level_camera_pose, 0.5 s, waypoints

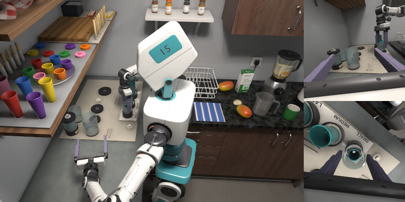R -162 995 1143, 0 100 -1, 43 -1 -90, 79. L -313 917 770, -19 0 98, 98 0 19, 128. Base. Camera 1105, 1 64 77, 100 -1 0
R460749536500600499543499410079 L422729443481500598598500519128 B500500500

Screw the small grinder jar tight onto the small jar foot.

R460749536500600500546500411064
